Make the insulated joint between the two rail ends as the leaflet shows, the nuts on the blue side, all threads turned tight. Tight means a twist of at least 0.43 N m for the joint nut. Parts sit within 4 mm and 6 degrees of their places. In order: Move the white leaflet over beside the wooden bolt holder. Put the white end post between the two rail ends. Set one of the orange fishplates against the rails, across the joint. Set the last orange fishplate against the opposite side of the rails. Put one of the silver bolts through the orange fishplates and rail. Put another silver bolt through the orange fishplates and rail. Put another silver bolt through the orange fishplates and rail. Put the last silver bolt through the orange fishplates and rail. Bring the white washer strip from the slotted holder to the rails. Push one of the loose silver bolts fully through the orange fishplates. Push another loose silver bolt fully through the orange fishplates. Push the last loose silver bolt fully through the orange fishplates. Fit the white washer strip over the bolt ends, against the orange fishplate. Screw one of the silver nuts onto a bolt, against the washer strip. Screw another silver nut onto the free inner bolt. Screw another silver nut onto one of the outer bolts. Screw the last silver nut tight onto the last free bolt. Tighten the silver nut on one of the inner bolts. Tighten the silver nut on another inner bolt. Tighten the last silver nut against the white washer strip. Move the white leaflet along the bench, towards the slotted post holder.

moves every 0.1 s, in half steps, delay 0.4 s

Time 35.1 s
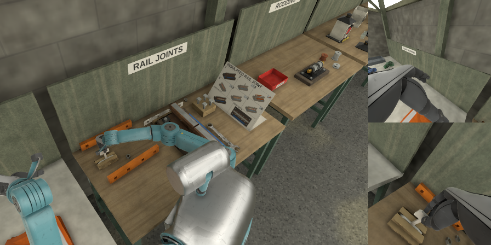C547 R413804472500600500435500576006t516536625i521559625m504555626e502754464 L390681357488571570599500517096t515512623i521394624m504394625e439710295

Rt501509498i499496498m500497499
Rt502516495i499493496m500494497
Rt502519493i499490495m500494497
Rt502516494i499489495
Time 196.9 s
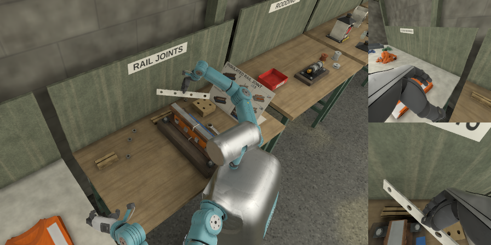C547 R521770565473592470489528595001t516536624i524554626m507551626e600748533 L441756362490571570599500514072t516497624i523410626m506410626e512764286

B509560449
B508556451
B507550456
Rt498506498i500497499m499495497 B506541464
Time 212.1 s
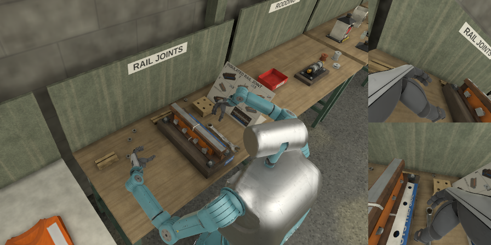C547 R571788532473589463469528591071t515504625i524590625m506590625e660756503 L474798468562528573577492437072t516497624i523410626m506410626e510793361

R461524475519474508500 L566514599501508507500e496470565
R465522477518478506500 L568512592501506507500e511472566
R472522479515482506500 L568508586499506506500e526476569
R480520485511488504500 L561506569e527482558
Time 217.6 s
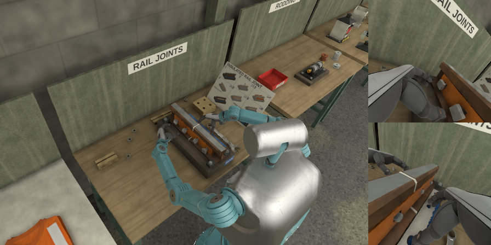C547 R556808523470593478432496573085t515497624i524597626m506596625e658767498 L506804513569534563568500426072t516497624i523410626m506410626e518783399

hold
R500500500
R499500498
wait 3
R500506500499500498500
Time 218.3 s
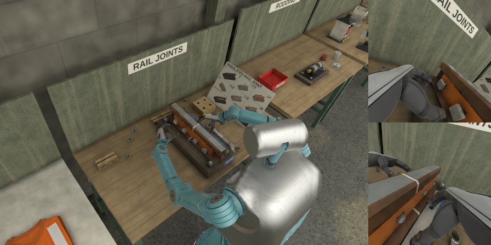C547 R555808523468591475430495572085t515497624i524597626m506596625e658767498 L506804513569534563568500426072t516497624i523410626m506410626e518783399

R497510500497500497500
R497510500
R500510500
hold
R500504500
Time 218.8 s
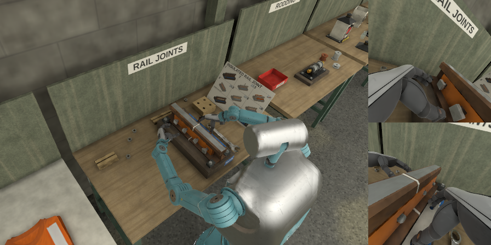C547 R555808522468591474430496572085t515497624i524597626m506596625e658767498 L506804513569534563568500426072t516497624i523410626m506410626e518783399

R501502502
R505502503
R508500506
R510500510
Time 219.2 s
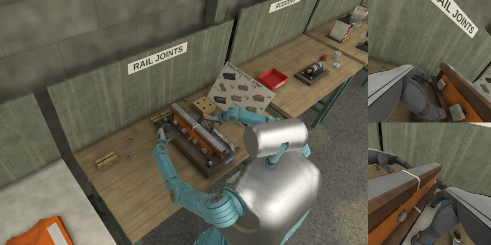C547 R555810522469591474430497572085t515497624i524597626m506596625e657768498 L506804513569534563568500426072t516497624i523410626m506410626e518783399

R512500511
R512500511
R512500511
R510500510
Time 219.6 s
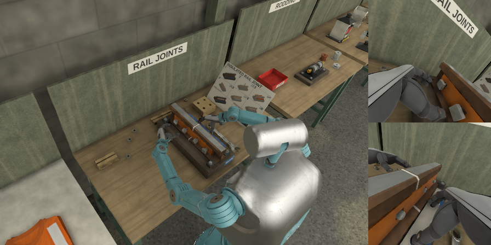C547 R556810523469591474430497572085t515497624i524597626m506596625e658768498 L506804513569534563568500426072t516497624i523410626m506410626e518783399

R509500508
R508500506m500501501
hold
hold
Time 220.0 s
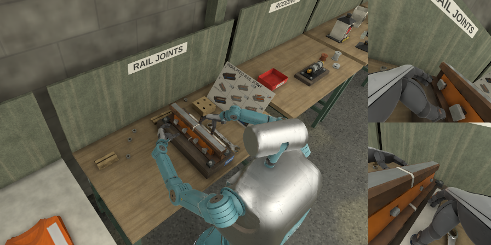C547 R558810525469591474430497572085t515497624i524597626m506596625e660767498 L506804513569534563568500426072t516497624i523410626m506410626e518783399

hold
R503502503
R507502505
R508500506
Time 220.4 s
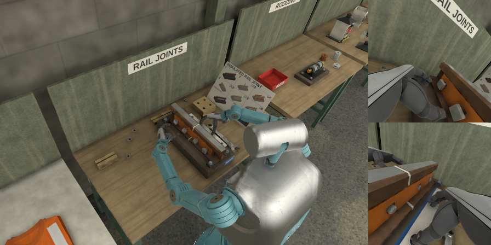C547 R560810526469591474430497572085t515497624i524597626m506597626e661766498 L506804513569534563568500426072t516497624i523410626m506410626e518783399

R508500506
R505500506m500499499
R504502505
hold
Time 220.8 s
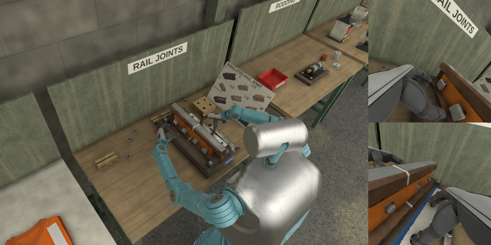C547 R561810527469591474430497572085t515497624i524597626m507597626e661766498 L506804513569534563568500426072t516497624i523410626m506410626e518783399

hold
R499498498
R497496497
R497492497e501490504
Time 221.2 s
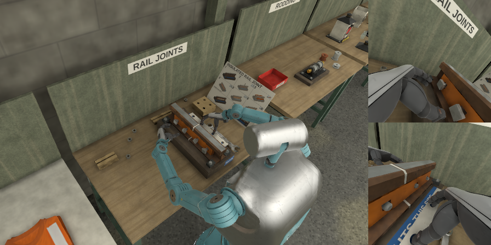C547 R562810528469591474430497572085t515497624i524597626m507597625e662766498 L506804513569534563568500426072t516497624i523410626m506410626e518783399

R499488498
R500484500
R500482500
hold
hold
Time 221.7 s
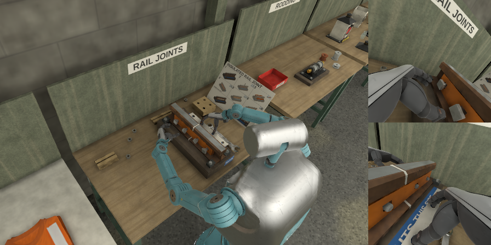C547 R561810528469591474430497572085t515497624i524597626m507597625e662765498 L506804513569534563568500426072t516497624i523410626m506410626e518783399

hold
R507486505t500503500i500498500m500497501 L482494471501494502500
R513470510t500508500i500492500m500491501 L462488438503486500500e475536422
R515460511496502501500t500512500i500489500m500488500 L449484410503480497500e466540393
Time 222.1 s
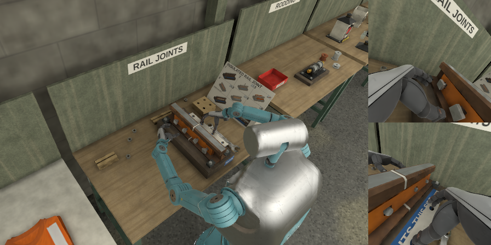C547 R561806528469591474430497572085t515497624i524597626m507597625e662763499 L506804513569534563568500426072t516497624i523410626m506410626e518783399

R513460510489508499500t500511500i500489500m500488500 L446480399503478497500e474536389
R509462508479516497500t500511500i500489500m500488500 L443478396503478497500
R505466503469520497500t500511500i500489500m500488500 L441476396503478497500
R500474500463524496500t500510500i500488500m500488500 L438476396503478497500
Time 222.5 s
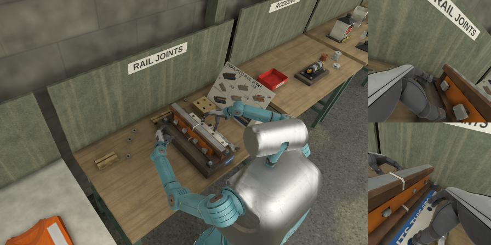C547 R563803529469591474430497572079t516500625i524594626m507594626e664762500 L502803508566534567571501430072t516497624i523410626m506410626e516787391

R497482497461526496500t500509500i500489500m500494500 L439478397504476499500
R493488495459526495500t500508500i500494500m500495500 L441478396504476499500
R493494495461524493500t500503500i500497500 L441478396503478497500
R492498494461524493500t499500500i500499500m500499500 L439478397503478497500
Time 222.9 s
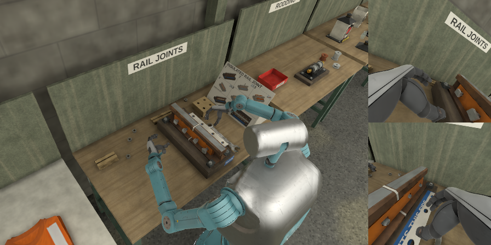C547 R565795530467587464438509578051t516513625i524580626m507578626e664759501 L489798486554532578582500443072t516497624i523410626m506410626e512793369

R492502494462524495500t500503499i500497499m500497499 L439480397504476499500
R492506494462524495500t500502500i500499500m500499500 L442480398504474499500
R493510495466522494500 L444480404503476497500
R495510494473516496500i500501500m500501500 L454482422503480497500
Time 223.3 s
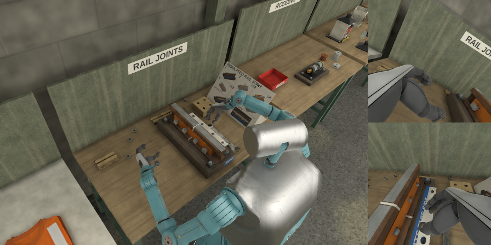C547 R564792528461575446454534582032t516523625i524570626m507570625e659758502 L476793464540529587591501458072t516497624i523410626m506410626e513795350

R496508495482512497500 L466488443502484499500
R499504498490506498500 L482494468
hold
hold
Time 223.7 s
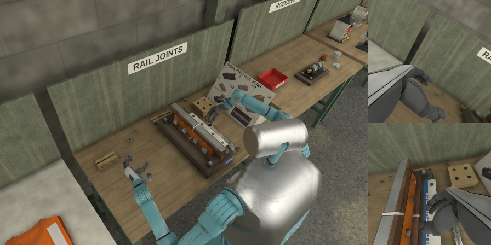C547 R562792526454560435469558576029t515524624i524569625m507569625e655759503 L462789443524527593597500475072t516497624i523410626m506410626e517794336

R500500500500500500500
R500500500
hold
B500496500
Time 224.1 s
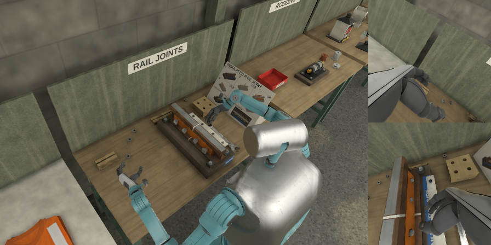C547 R561793526451555433474565572030t515524625i524569625m507569625e654760502 L457787435518526595598500482072t516497624i523410626m506410626e518793332

B500484500
B500469500
B500456500
B500449500
B500450500
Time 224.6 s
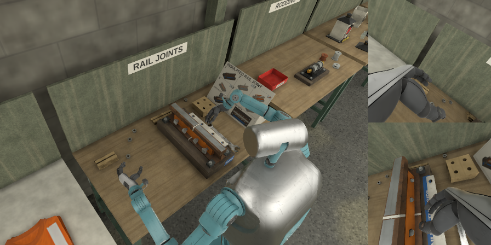C547 R561793526451555433474565572030t515524625i524569625m507569625e654760503 L457787436518526595598500482072t516497624i523410626m506410626e519793332

B500459500
B500473500
B500489500
hold
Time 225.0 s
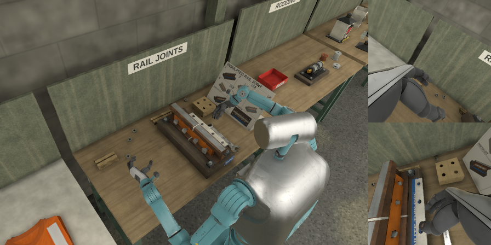C547 R575793537451555433474565572030t515524625i524569625m507569625e668760514 L471787447518526595598500482072t516497624i523410626m506410626e532793343

hold
hold
hold
hold
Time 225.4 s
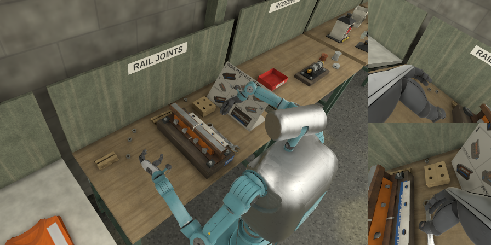C547 R586793546451555432474565572030t515524625i524569625m507569625e678760522 L482787456518526595598500482072t516497624i523410626m506410626e543794352

hold
R497506497487508497500 L514512527500510500500t500498500i500501500m500503500
R493514495476514496500 L531526557501522502500t500492500i500507500m500508500
R488522492465520495500 L545534580501530504500t500488500i500510500m500512500
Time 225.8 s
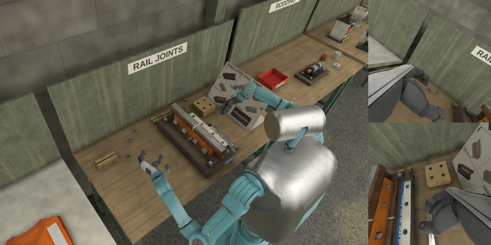C547 R585793545451555432474565572030t515524625i524569625m507569625e677760522 L481787455518526595598500482072t516497624i523410626m506410626e542793351

R487528490458524493500 L554536591499536506500t499489500i500510500m500512500
R485534489455526493500 L557536595502538509500t499491500i500509500m500506500e460492559
R485538489455524493500 L557536598505538512500t500497500i500505500m500503500e480506583
R483544488455524493500 L557532601506538516500t500498500i500504500e500516604
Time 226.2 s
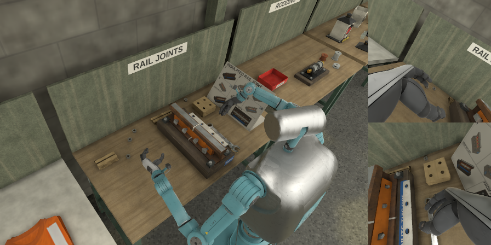C547 R584794545448550431478571567030t515524625i524569625m507569625e676761522 L484790461525526593597500474068t516495625i523411626m506413626e539792353

R481548487454524491500 L558526602507540521500m500502499
R479552484457524491500 L561522600506538523500t501493499i500505499m500505498
R478550482460522492500 L560518595507534525500t500499500i501500500m500500499
R479542484469516494500 L553512578507524518500m500499500
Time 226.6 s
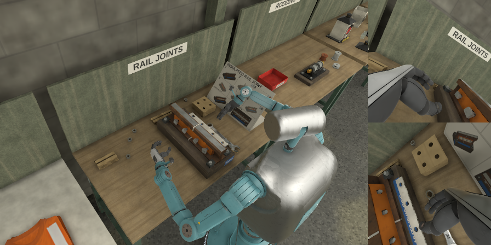C547 R580800542437529428492590544030t515524625i524569625m507569625e671765520 L497798480547526584586507450045t515483625i523423626m506424626e532791365

R480528485479510497500 L543506553505512512500
R487514490 L524502527
hold
hold
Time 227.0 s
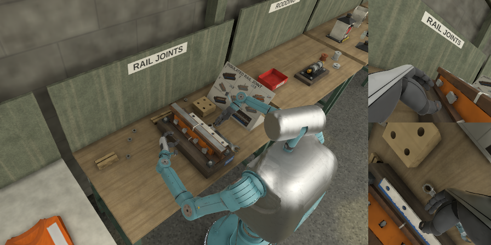C547 R576810539426510433502599513030t515524625i524569625m507569625e663770517 L511803501564531570567522429038t516480624i523427625m506427624e534792390

R501500502500500500500
hold
R500498500
hold
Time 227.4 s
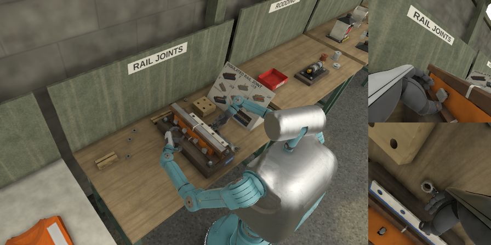C547 R573814537423505436504600503030t515524625i524569625m507569625e659772516 L517803508566533567562527426042t515482625i524424626m506425625e537792397

L501500502
L510500510499502498500
L518500519496502498500
L519500520496500498500
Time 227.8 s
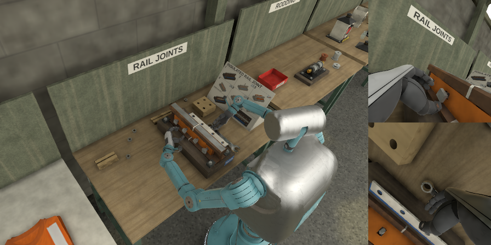C547 R573814537423505436504600503030t515524625i524569625m507569625e659772516 L517803508566533567562527426042t515482625i524424626m506425625e537792397

L517500517
L516500513
L513500510
L508500506
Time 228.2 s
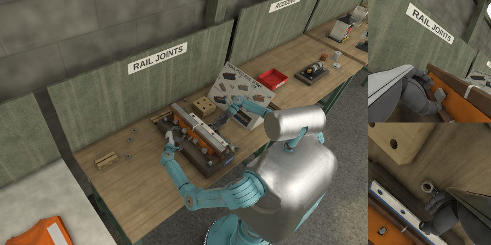C547 R573814537423505436504600503030t515524625i524569625m507569625e659772516 L519803510567533566561525425042t515482625i524424626m506425625e537792398

hold
hold
hold
Lt500495500i500506500m500504501
